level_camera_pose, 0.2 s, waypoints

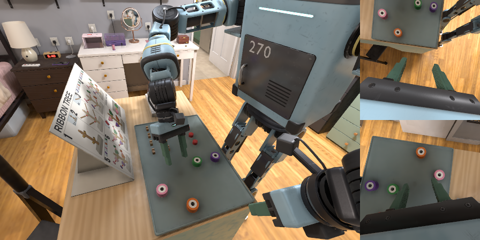R 5 431 353, 22 86 -46, -78 -13 -62, 54. L 193 338 161, -9 93 36, 97 1 23, 63. Base. Camera 530, 2 62 78, 100 -4 0
R501608338522586454422487438054 L548584290491593536597501523063 B500500500

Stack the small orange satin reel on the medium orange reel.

R507610326521588457415495448054 L548584290491592537597501523063 B499500500
